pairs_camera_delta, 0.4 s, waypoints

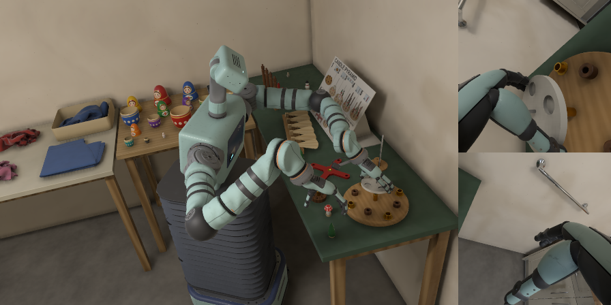R 258 147 1099, 16 81 57, 93 8 -37, 81, tips 13 -10 103, 18 89 104, 3 90 105. L 521 114 1448, 40 63 67, -63 -34 70, 81, tips 13 17 100, 18 -94 101, 4 -94 103. Base. Camera 1897, -16 -81 -57

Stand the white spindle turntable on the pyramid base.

R: position x=+0 y=+0 z=+0 rotation rx=+0.0 ry=+0.0 rz=+0.0 | L: position x=-1 y=+3 z=+0 rotation rx=+3.8 ry=+3.3 rz=-3.3 thumb thumb_x=-2 thumb_y=-6 thumb_z=+2 index index_x=+0 index_y=+8 index_z=+3 middle middle_x=+1 middle_y=+6 middle_z=+1 | base forward=+0 left=+0 turn_left=+0.0
